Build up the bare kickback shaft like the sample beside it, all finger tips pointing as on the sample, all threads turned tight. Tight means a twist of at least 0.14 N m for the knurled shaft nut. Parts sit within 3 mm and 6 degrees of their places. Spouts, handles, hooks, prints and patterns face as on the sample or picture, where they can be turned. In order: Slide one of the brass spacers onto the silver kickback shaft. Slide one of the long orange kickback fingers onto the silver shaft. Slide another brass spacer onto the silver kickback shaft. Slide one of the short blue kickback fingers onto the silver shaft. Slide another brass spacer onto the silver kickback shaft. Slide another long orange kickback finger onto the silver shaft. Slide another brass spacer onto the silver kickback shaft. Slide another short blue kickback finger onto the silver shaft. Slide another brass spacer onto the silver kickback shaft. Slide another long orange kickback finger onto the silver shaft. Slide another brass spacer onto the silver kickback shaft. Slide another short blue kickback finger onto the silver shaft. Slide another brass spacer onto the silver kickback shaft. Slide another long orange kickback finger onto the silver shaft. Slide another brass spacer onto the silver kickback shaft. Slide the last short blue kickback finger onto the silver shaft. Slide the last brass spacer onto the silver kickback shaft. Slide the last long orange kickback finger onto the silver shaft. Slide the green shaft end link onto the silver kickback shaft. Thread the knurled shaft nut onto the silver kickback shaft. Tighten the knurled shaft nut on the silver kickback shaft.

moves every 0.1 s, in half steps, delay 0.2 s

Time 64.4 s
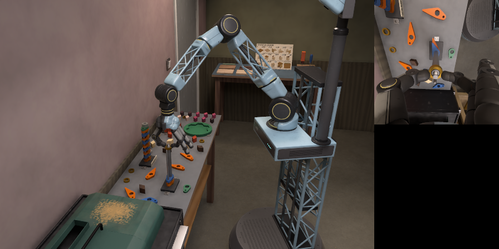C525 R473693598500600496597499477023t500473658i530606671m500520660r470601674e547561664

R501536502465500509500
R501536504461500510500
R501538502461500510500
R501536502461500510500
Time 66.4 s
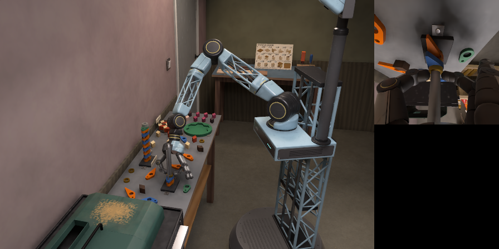C525 R473732597487583445597500477023t500474658i530606671m500520661r470601674e534599705

Ri500501500m500501500
Rt500499500
Rt500498500m500502500
Rm500502500
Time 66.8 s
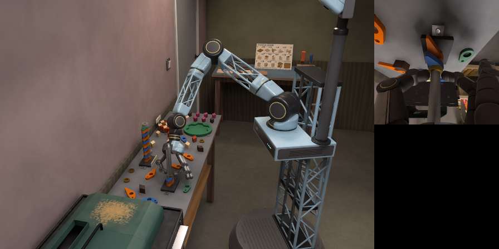C525 R473732597487583445597500477024t500473658i530607671m500521661r470601674e534599704

Rt500495500i500508494m500506500r500511493
Rt500493500i500511492m500509500r500517489
Rt500491501i500509493m500511499r500518487
Rt500494500i500515488
Rt500497500r500505496
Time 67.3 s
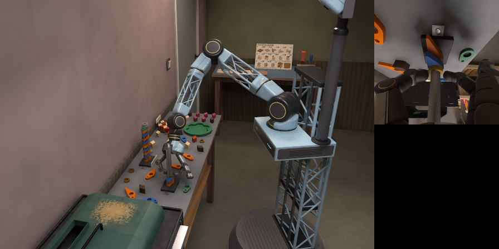C525 R473732597487583445597500477034t500469658i530609670m500526661r470610669e534599704

Rr500508493
Ri500508493r500509492
Ri500505496r500505496
R502496508502506499500i500505496r500504496
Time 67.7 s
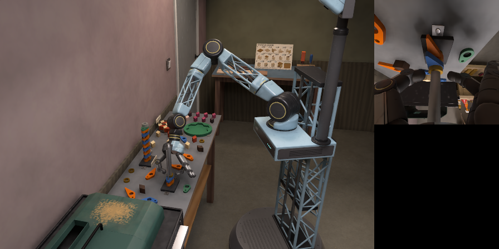C525 R473732597487583445597500477047t500464658i530619662m500534660r470619662e534599704

R506486521506518498500i500502498r500502498
R511480534508530498500
R517478541509536496500i500501499
R517480547511540495500i500503497
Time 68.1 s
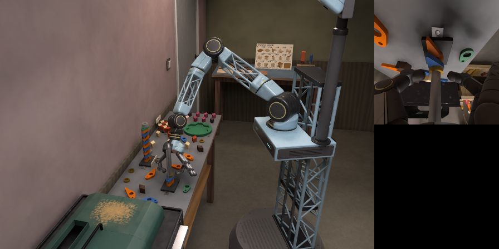C525 R473732599485584447596499472047t500463658i530624658m500534660r470624657e536594702

R517486549511546493500i500503497
R522494552511550493500
R525500557510552491500
R526504559510552489500
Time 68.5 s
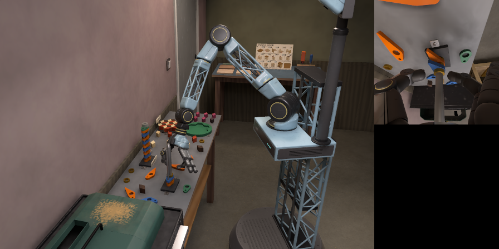C525 R477728610473588460581499442047t500463658i530622659m500534660r470624657e544570681

R525510557509554487500
R528514561509556487500
R529516565509560485500
R532518568506564484500
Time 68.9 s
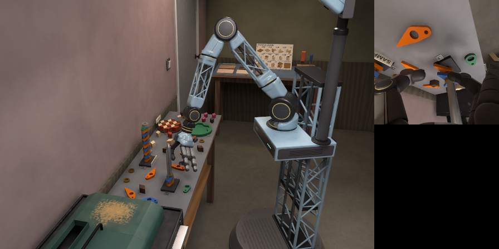C525 R481729621468591474558497418047t500463658i530622659m500534660r470624657e546562666

R531520570506568482500
R531524570503570481500
R528524567501570481500
R524524568499572482500
